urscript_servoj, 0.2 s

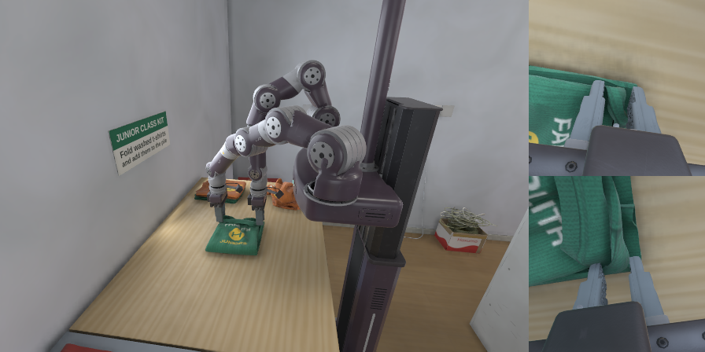R joints -12 23 83 75 23 2 -11, 277 -140 40, -6 0 -100, 0 -100 0, 26. L joints -40 78 27 28 1 48 39, 450 -144 36, -4 1 -100, -1 -100 -1, 26. Torso joints 844. Base. Camera 159 764 647, 11 -91 -40, -99 -12 2
servoj([-0.2084, 0.4073, 1.4469, 1.3079, 0.3983, 0.0410, -0.1922]) # right
rq_move(184) # right
servoj([-0.6981, 1.3661, 0.4775, 0.4935, 0.0245, 0.8338, 0.6745]) # left
rq_move(183) # left
set_torso([0.844])
set_base([0.000, 0.000, 0.0000])

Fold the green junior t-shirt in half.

servoj([-0.1874, 0.3910, 1.4113, 1.3687, 0.3787, 0.0317, -0.1936]) # right
servoj([-0.7093, 1.3450, 0.4796, 0.5031, 0.0260, 0.8423, 0.6861]) # left
